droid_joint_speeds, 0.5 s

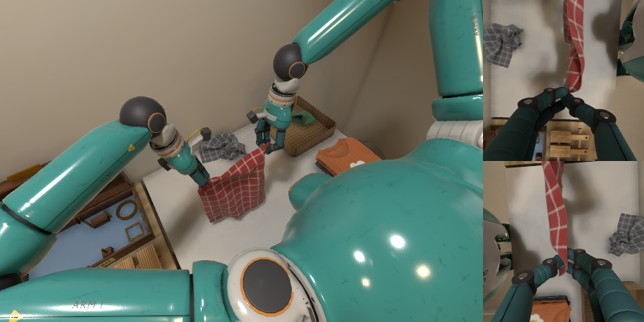R joints 148 48 -118 120 136 -43 71, 335 4 1061, 0 24 -97, 100 0 0, 0, tips 0 -7 146, 12 5 148, -12 3 148. L joints 99 88 -68 128 -63 80 -117, 342 201 1071, -1 -24 -97, -100 0 1, 0, tips 0 6 145, 12 -2 147, -12 -3 147. Torso joints 474. Base. Camera 1 254 1545, 55 -27 -79, -53 -85 -8

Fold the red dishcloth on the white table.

[0.05, -0.06, 0.09, -0.09, 0.01, -0.23, 0.07, 1.00, 0.000, 0.000, 0.000, 0.000, 0.000, 0.000, 0.000, 0.000, 0.000, -0.05, 0.10, 0.00, 0.11, -0.01, -0.09, -0.01, 1.00, 0.000, 0.000, 0.000, 0.000, 0.000, 0.000, 0.000, 0.000, 0.000, -0.003, 0.000, 0.000, 0.000]
